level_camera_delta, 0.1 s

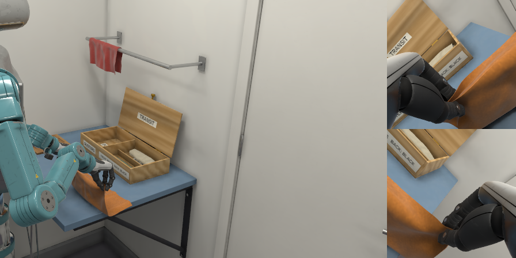R -256 756 1316, 13 98 14, 65 -19 73, 0, tips 15 40 125, 22 49 125, 3 47 125. L -398 772 1451, 16 98 13, -73 21 -66, 0, tips 14 -39 125, 20 -50 125, 5 -48 126. Base. Camera 1675, 3 36 93, 100 -9 0

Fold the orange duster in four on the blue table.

R499507499498498502500t502519493i497488495m501494498 L496507497499498501501t502481493i500512495m500506497 B500500500
